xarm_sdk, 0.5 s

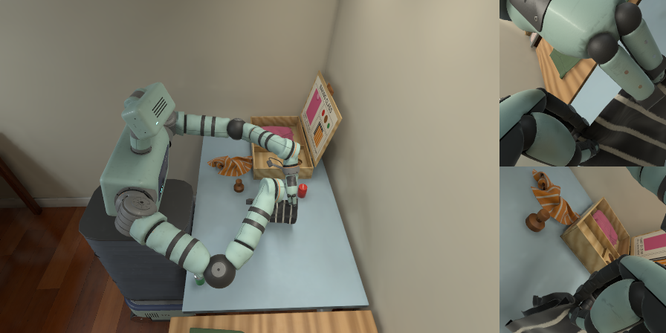R 524 -67 177, 13 -1 -99, 5 100 0, 1, tips 12 35 102, 17 47 104, 4 49 104. L 606 -65 176, 17 1 -98, -1 100 0, 1, tips 14 -35 103, 17 -48 104, 4 -49 104. Base. Camera 411 -762 1042, 3 72 -70, 100 -3 2
right.set_servo_cartesian([523.7, -66.8, 176.6, 180.0, 7.7, 177.0])
right.set_gripper_position(6)
right.move_thumb(11.5, 35.3, 102.2)
right.move_index(17.0, 47.4, 104.1)
right.move_middle(3.6, 49.4, 103.9)
left.set_servo_cartesian([606.2, -64.9, 176.4, 179.8, 9.9, -179.2])
left.set_gripper_position(9)
left.move_thumb(13.6, -35.1, 102.7)
left.move_index(16.9, -48.2, 104.1)
left.move_middle(3.7, -49.0, 104.4)
base.move(0.0, 0.0, 0.0)

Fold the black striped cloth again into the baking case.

right.set_servo_cartesian([523.6, -69.2, 176.4, 179.9, 7.7, 177.0])
right.set_gripper_position(0)
right.move_thumb(14.5, 44.1, 98.8)
right.move_index(17.4, 40.6, 101.9)
right.move_middle(3.7, 47.0, 102.6)
left.set_servo_cartesian([606.4, -67.3, 176.3, 179.7, 10.0, -179.2])
left.set_gripper_position(0)
left.move_thumb(14.8, -45.6, 98.5)
left.move_index(17.2, -41.3, 101.7)
left.move_middle(4.1, -46.6, 103.3)
base.move(0.1, 26.7, 0.0)
